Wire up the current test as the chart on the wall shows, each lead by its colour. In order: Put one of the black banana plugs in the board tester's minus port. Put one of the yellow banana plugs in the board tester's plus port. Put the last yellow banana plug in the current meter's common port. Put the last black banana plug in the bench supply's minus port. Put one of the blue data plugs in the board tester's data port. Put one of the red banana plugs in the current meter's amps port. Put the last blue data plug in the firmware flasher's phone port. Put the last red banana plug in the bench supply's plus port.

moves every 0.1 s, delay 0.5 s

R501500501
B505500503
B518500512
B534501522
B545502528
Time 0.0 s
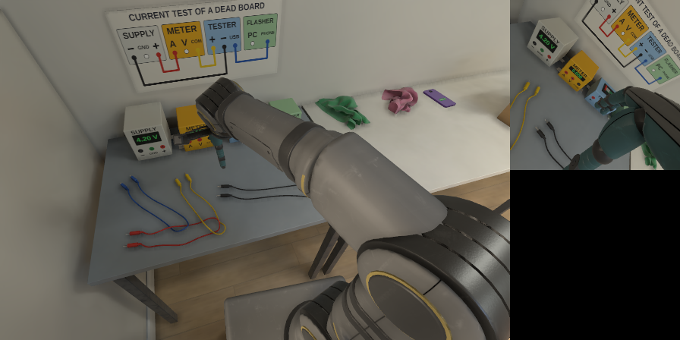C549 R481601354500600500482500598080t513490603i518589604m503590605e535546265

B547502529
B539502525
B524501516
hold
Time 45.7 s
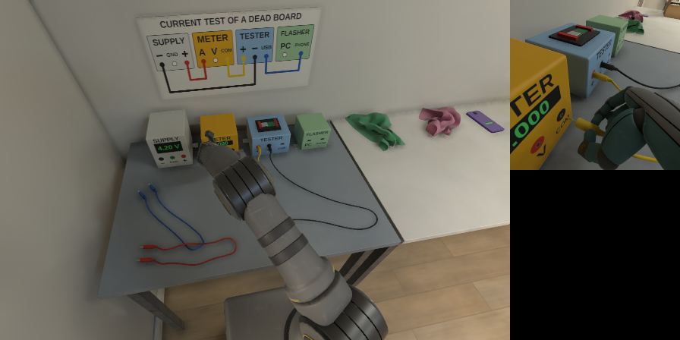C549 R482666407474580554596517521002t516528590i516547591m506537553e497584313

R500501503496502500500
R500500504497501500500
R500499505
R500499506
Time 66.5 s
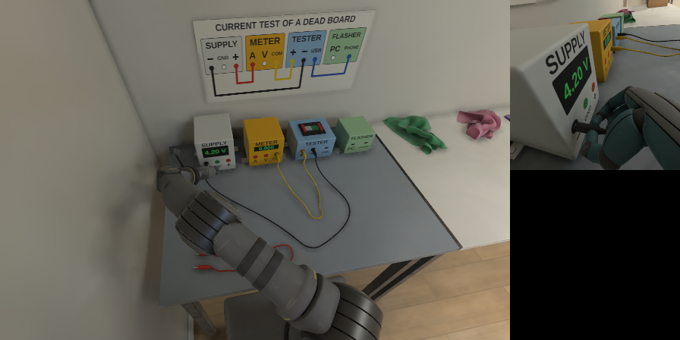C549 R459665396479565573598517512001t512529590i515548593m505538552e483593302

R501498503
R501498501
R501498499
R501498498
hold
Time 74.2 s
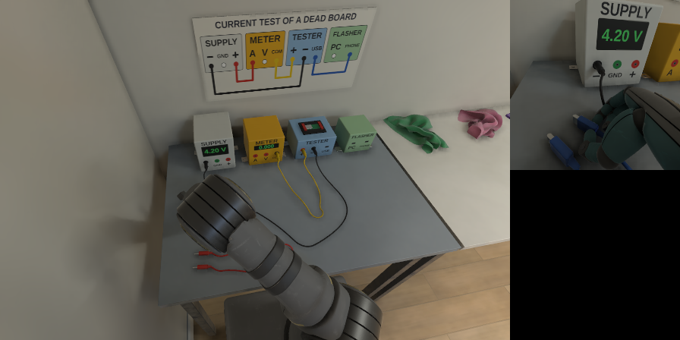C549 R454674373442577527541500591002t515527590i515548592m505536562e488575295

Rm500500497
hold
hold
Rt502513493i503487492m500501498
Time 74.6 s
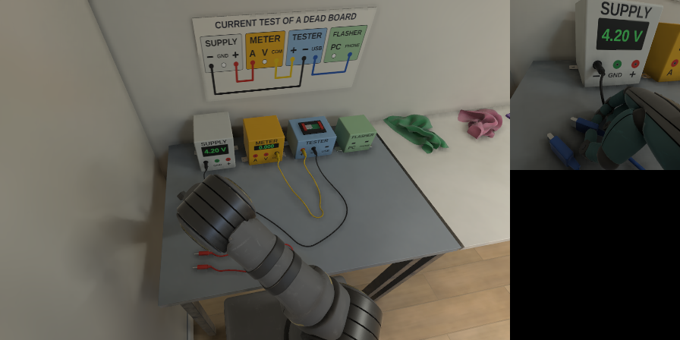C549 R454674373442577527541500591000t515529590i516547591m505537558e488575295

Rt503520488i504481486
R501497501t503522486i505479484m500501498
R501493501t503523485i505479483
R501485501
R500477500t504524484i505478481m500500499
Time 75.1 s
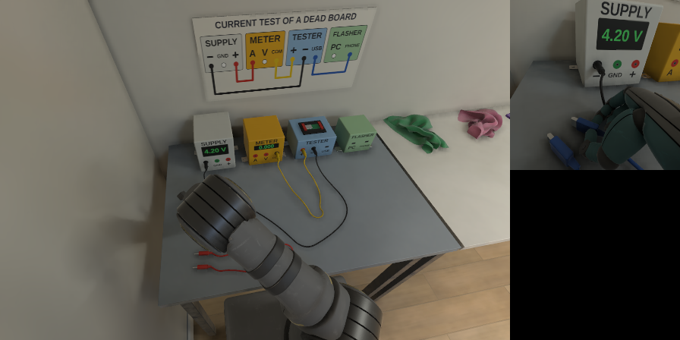C549 R454674373442577527541500591000t515529590i515547591m505537555e488575295

R500469500
R501463500
R501464500
R501469500
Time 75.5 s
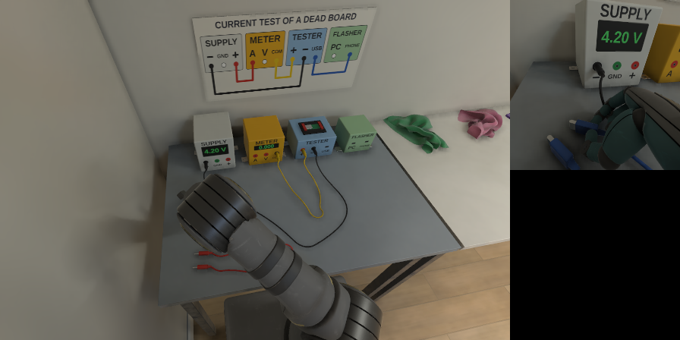C549 R454672374442577527541500591000t513530590i516546593m505538553e489574294

R500480500
hold
hold
hold
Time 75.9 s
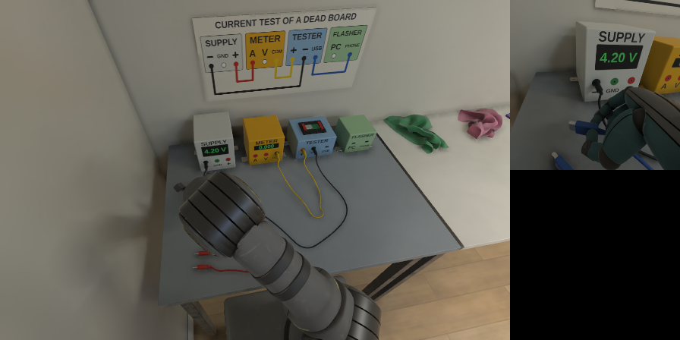C549 R454661374442577527541500591000t513530590i516547593m505538553e492567290

hold
B500496500
B500485500
B500469500
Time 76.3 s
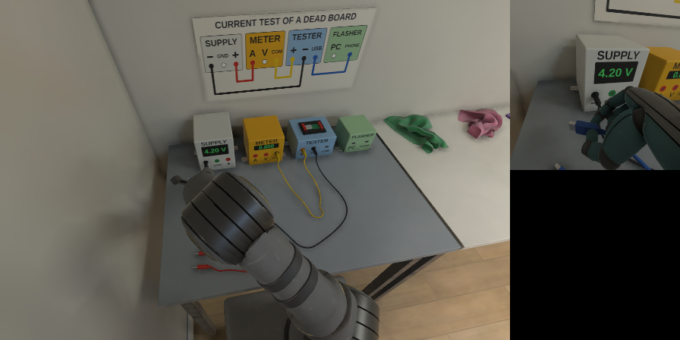C549 R454656373442577527541500591000t513530591i516547593m505538553e494565287

R504499501 B500455500
B500447500
B500444500
B500447501
B500455501
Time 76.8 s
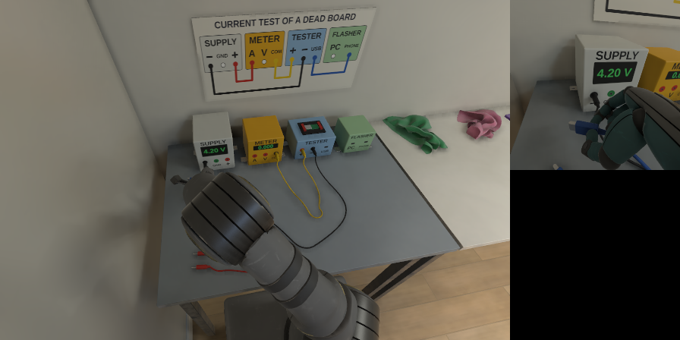C549 R455656374442577527541499591000t513530591i516547593m505538553e497564288

B500468500
B500483500
hold
hold
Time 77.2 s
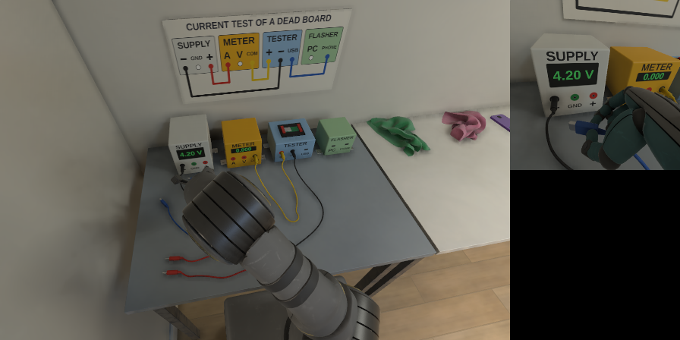C549 R454656373441576527541500591000t513530591i516547593m505538553e496565288

hold
hold
R507492502496503502500
R514485503492506504500
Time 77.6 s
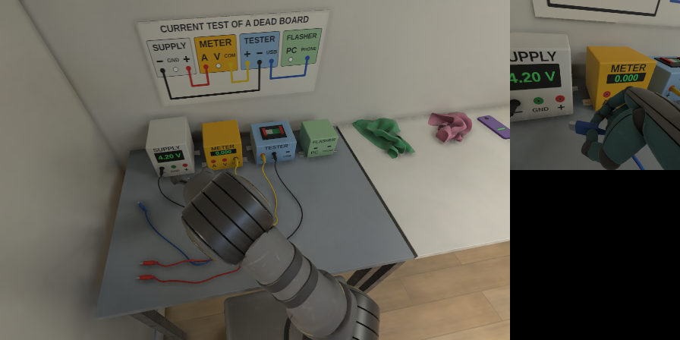C549 R454656373441576527541500591000t513530591i516547593m505538553e493565287

R525480505485512509500
R536480507478517513500
R546485510474522517500
R554490512472523519500
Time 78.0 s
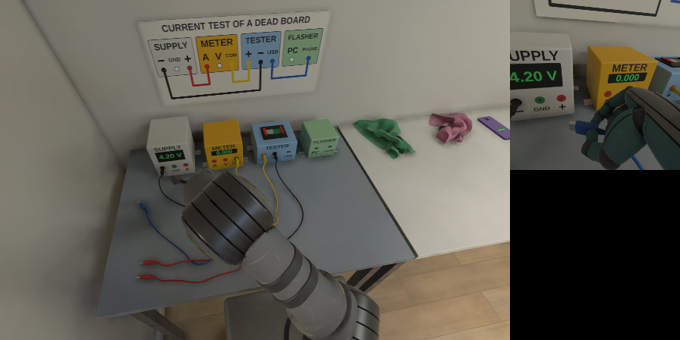C549 R454656373441577527541500591000t513530591i516547593m505538553e494564287

R561496514472524521500
R567499515473524522500
R571503517474524524500
R574506518475523525500e528506531
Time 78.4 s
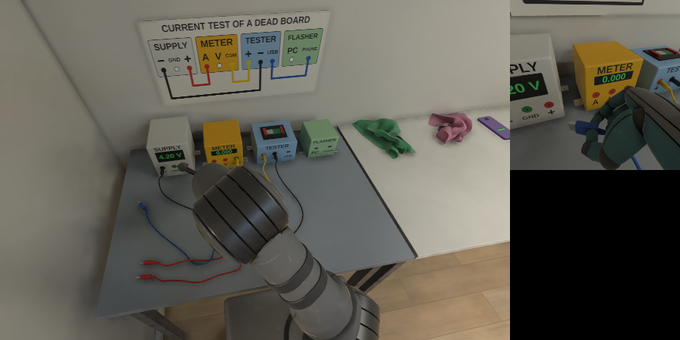C549 R462650375437575522553520583000t513530591i516547593m505538553e501559287

R575510519477523527500e526512536
R574512520478523528500
R572514521480523529500
R568516522481523530500
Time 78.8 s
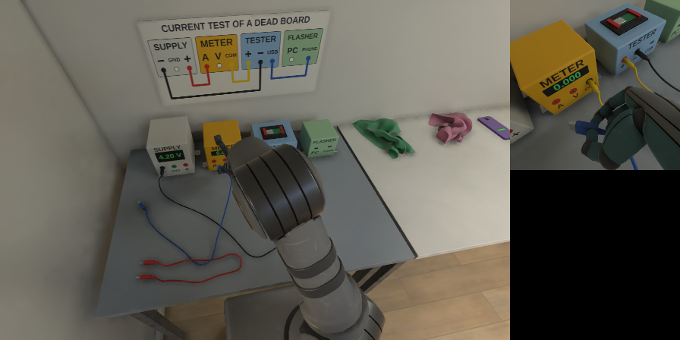C549 R479649379427566519562552558000t513530591i516547593m505538553e509557292

R562519522483523532500
R555520523485523532500
R546520524488520529500
R536519524491517525500
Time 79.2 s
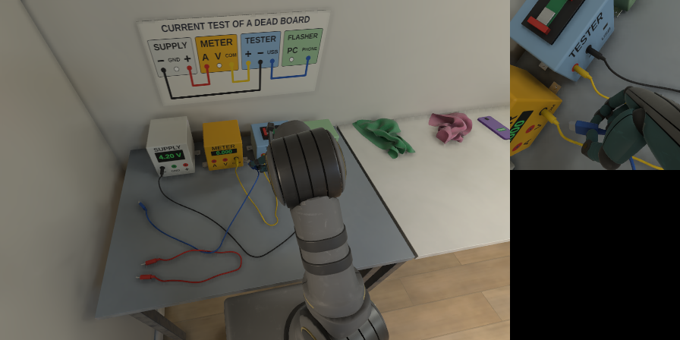C549 R505652386415546526551584520000t513530591i516547593m505538553e521562307

R524516522494511517500
R514513520
R507508516499503504500
R502505512
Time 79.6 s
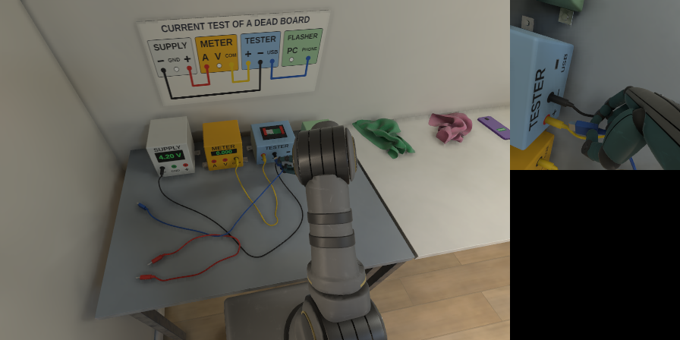C549 R525657394412521542520598492000t513530591i516547593m505538553e533574320

hold
hold
hold
hold
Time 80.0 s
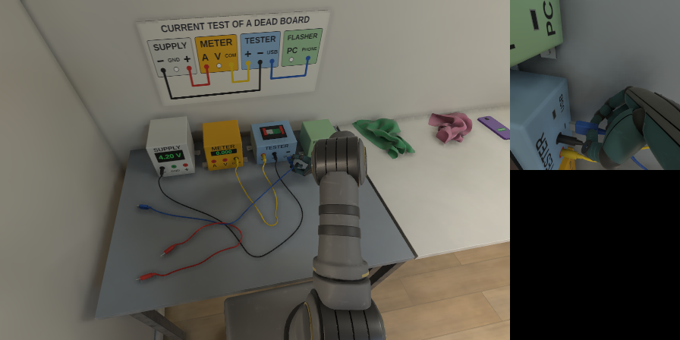C549 R532661400415508551500599485000t513530591i516547593m505538553e539582325

hold
hold
hold
hold
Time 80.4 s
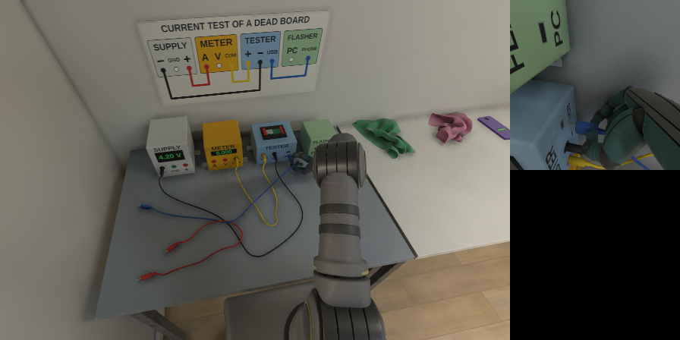C549 R533663404415507552499599484000t513530591i516547593m505538553e541586326

hold
R499499502500500499500
R498499504500500498500
R498499505
R498500506
R499500506500500499500
R499500506
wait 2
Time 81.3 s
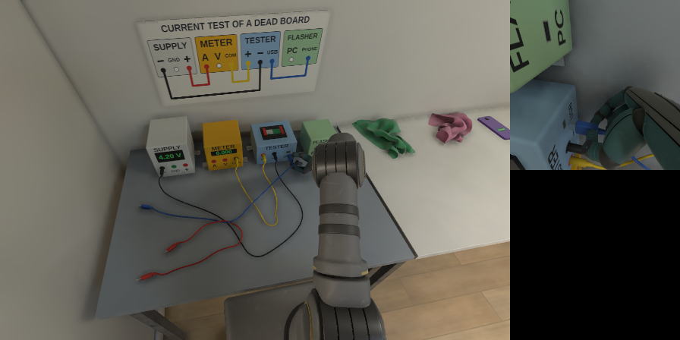C549 R533662405415508552500599485000t513530591i516547593m505538553e540586327

hold
hold
R500499501499499500500
R501499502499497500500
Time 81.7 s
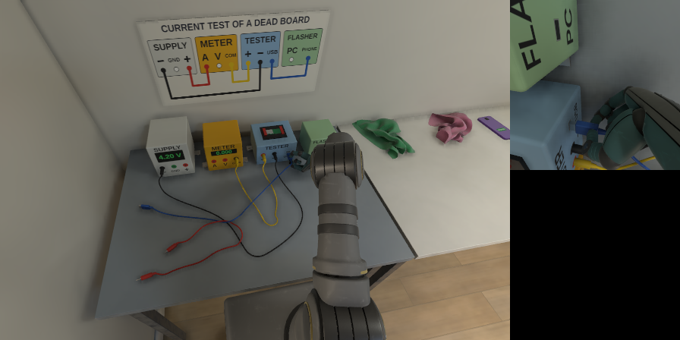C549 R532663406415509552501599485000t512530590i516547593m505538553e540587327

R501499502498496500500
R501499503498496500500
R500499504
R500499505
R500499506
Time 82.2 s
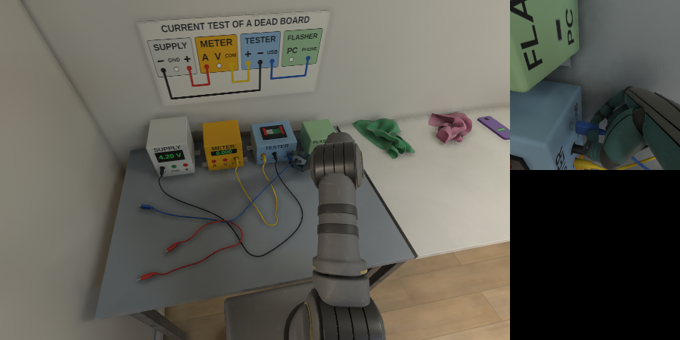C549 R532663406415510551501599484000t512530590i516547593m505538553e540587327

R499499507
R499499507
R498499507
hold
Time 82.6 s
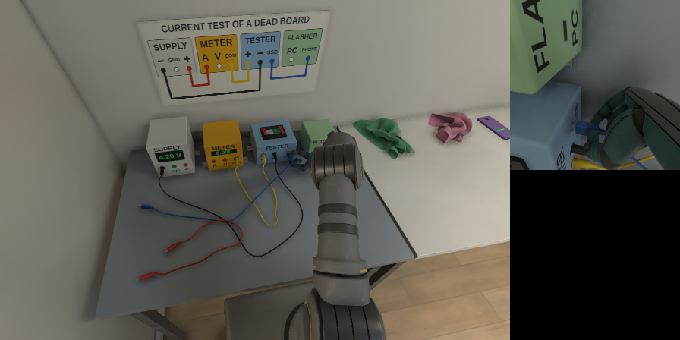C549 R532662407413510548502598482000t512530590i516547593m505538553e541589328

hold
R499499504t509522484
hold
hold
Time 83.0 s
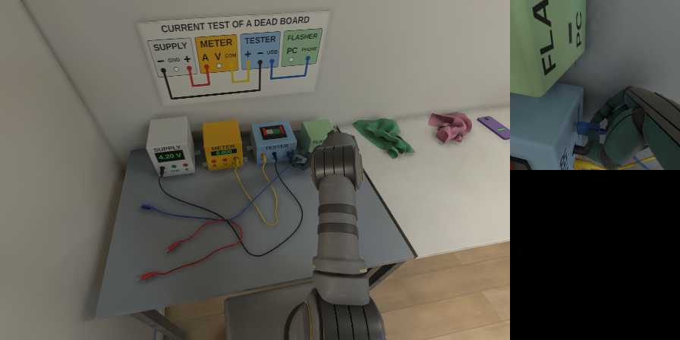C549 R533662408413511548502598482000t510531590i516547593m505538553e541590329

hold
R499499502t505512493i502486491
Rt499500500i500499500
R500499501t500499500i500501500
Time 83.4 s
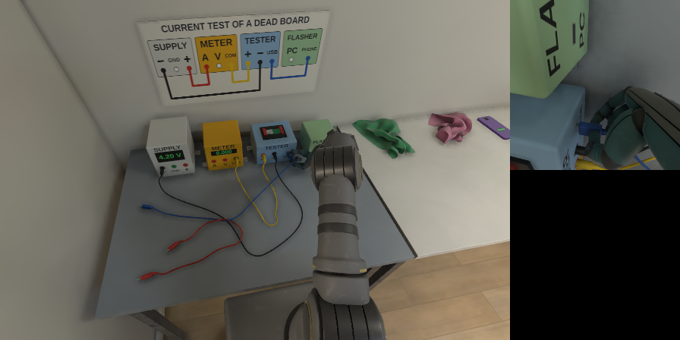C549 R532662408413511548502598482000t510531590i516547593m505538553e541590329

R500499500t500498500i500502500
R501499499t501497500i500502499
R502500498501500500500t500496500i499503499
R501500495505500500500t501493500i498509498m500499504
R500501493510500501500t503495501i499507499m500500505
R499500491513500502500i499504500m500500505e499490496
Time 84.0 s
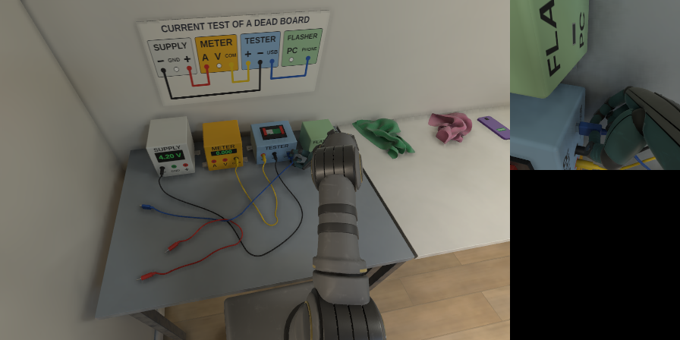C549 R532662408413510548502598482000t509530590i516548594m505538553e541590328

R499500490514500502500t503499501m500500505
R500500492510500501500t502500500i500499500m500500504
Rm500499504
hold
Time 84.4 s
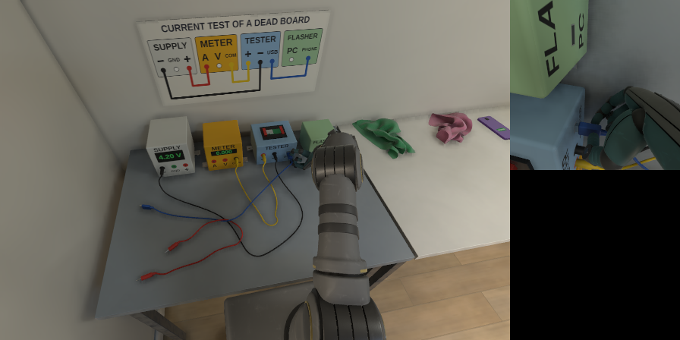C549 R533662407413509548502599485008t510525590i515554592m505537554e541588327

hold
R500500500
hold
R499500500t500502500i500498499
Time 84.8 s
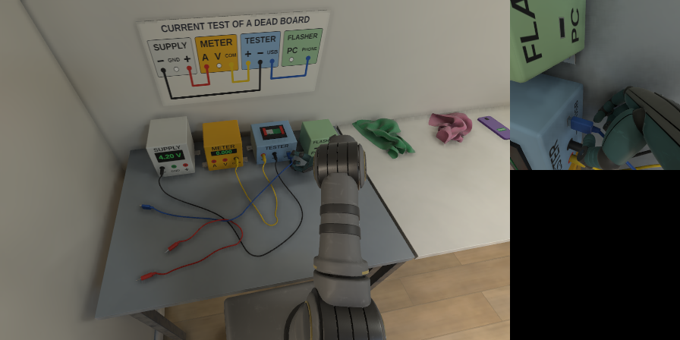C549 R532662404413501549500600499011t514523591i514556592m505537560e541586327

R498500500t501506498i501494497m500500499
R497500500t500501500i500498500m500501500
Rt500503501i500496501
Rt500501501i500497501m500500501
Rt500502500i500495500
Rt500502500i501495500
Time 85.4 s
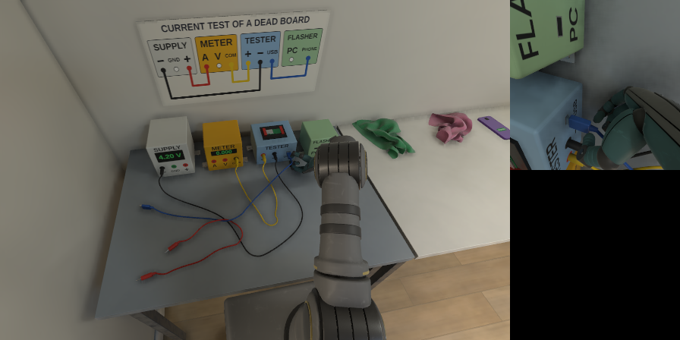C549 R532662404413500549500600500007t514525590i515554591m505536562e541586326

Rt500503500i501495500
Rt500503500i501495500
Rt500504500i500500499
Rt501507496i501492495m500500499
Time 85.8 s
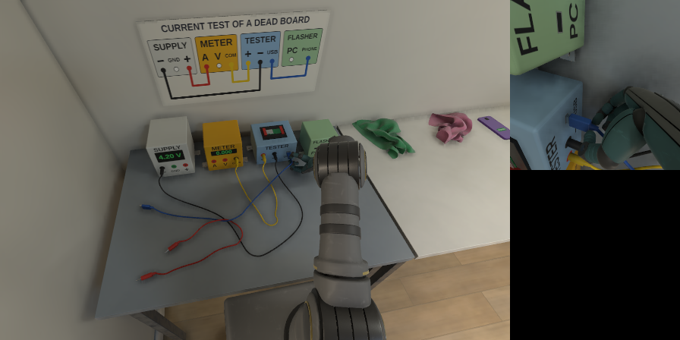C549 R532662404413500549500600500003t515527591i515550592m505537562e541586326

Rt502516489i503485488m500500497
Rt503521484i505479483
Rt504522483i506478482m500500497
Rm500500497
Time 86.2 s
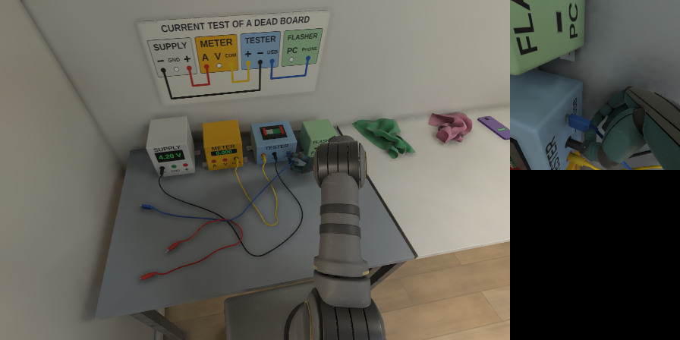C549 R532662404413500549500600500000t514529591i516546592m505536563e541586327

Rt504523483
Ri506477482m500500497
hold
Rt504524482i506477480m500500497
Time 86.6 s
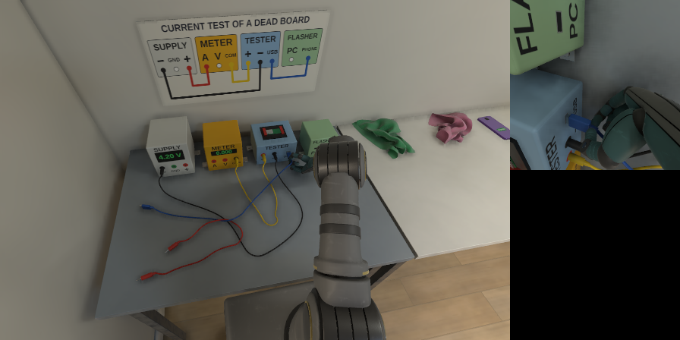C549 R532662404413500549500600500000t515530591i516546592m505536560e541586326

hold
hold
R500499501500498500500i506476479m500501498
R501499501500496500500
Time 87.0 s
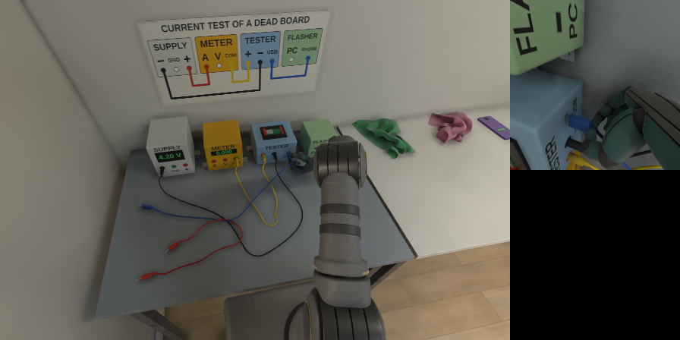C549 R532662404413500549500600499000t515530591i515546593m506537556e541586327

R501499502500496500500
R501499503500497500500
R500499504500498500500
R499499506
R499498507
R498498508
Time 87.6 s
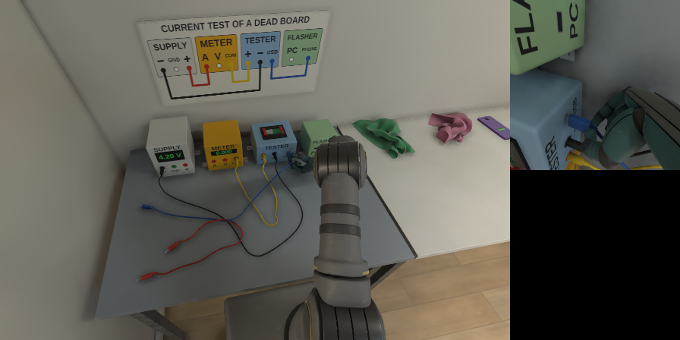C549 R532662404412501547500600499000t515530592i515546593m506537553e541587327

R498499509
R498499508
hold
hold
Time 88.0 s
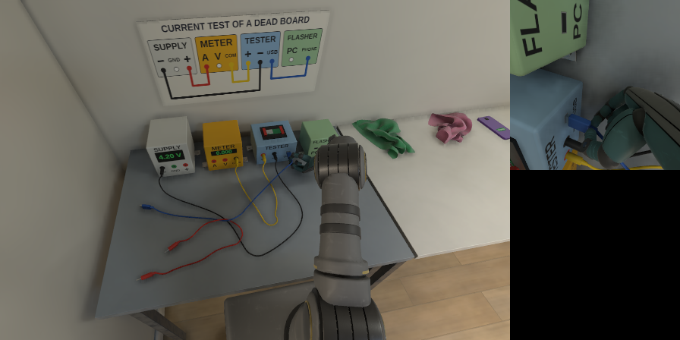C549 R532662405411501545500600499000t514530592i515546593m506538553e542588328

R499499505
hold
hold
R499499503
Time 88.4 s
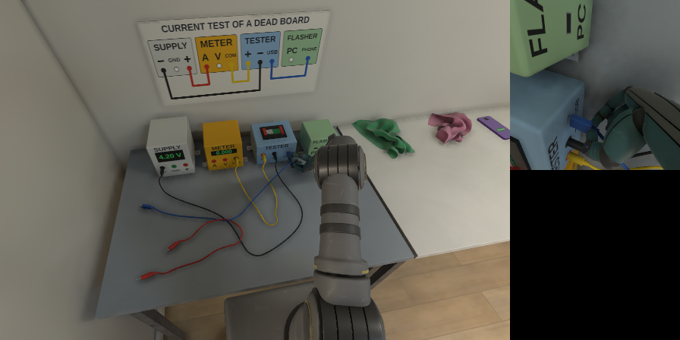C549 R532662406411501545500600499000t513530591i515546593m506538553e542588328

R499499501
R500499500
R500499499
hold
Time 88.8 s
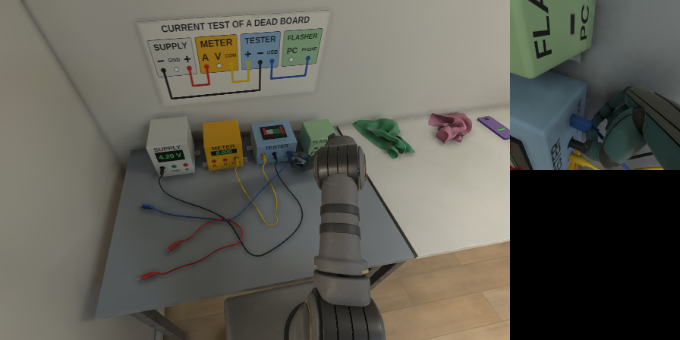C549 R532662406411501545500600499000t513530591i515546593m506538553e542589328

R500499499
hold
hold
hold
hold
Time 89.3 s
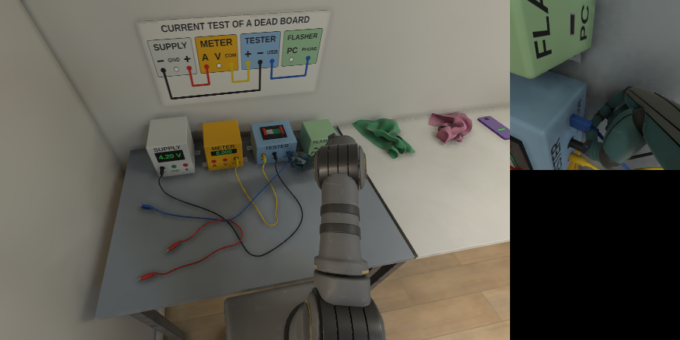C549 R532662405411501545500600499000t513530591i516546593m506538553e542588327

Rt505522484i505478481m500500501
Rt503512493i502490491m500499504
Rt501498499i500505497m500501506
Rt500491499i498511498m500499508
R501500501t500490500i498512499
hold
Rt500497500i499502500
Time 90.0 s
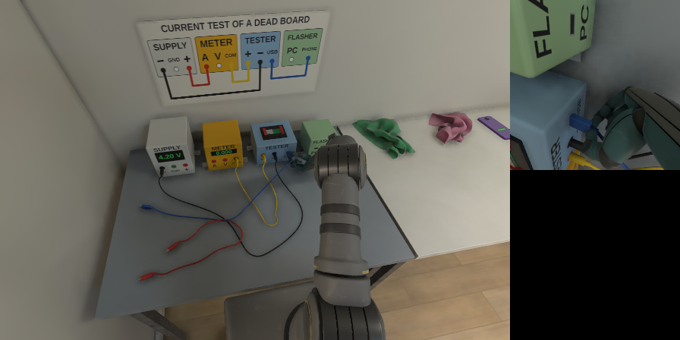C549 R532662405411501545500600499000t514531591i516546593m506537553e542588327

Ri500499500
hold
hold
R501500500
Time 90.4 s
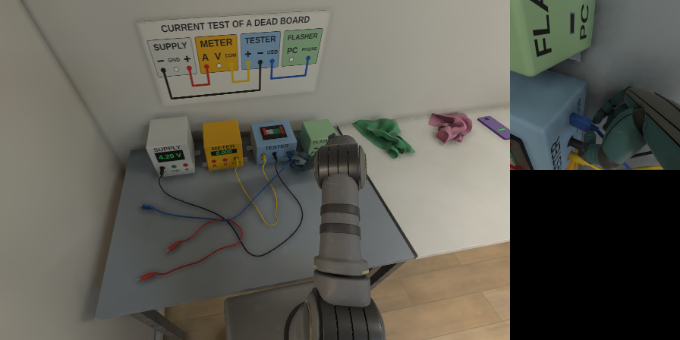C549 R532662405411501545500600499008t514524590i515555591m506536561e542588327

R501500501
R504500501
R507499500
R513496498
R517492495
R520484490
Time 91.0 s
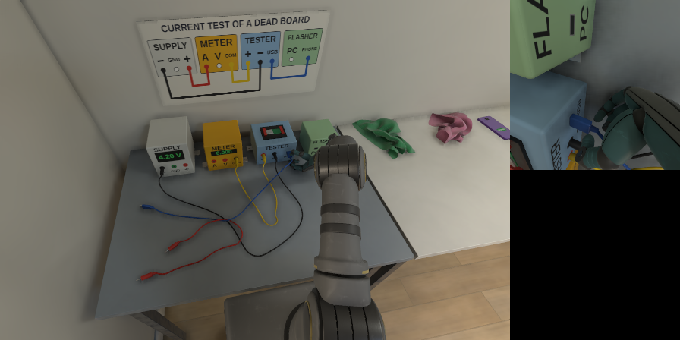C549 R532662405411501545500600499012t514522590i514557591m506536562e542588327

R520475484
R517469480
R514470481
R509477485
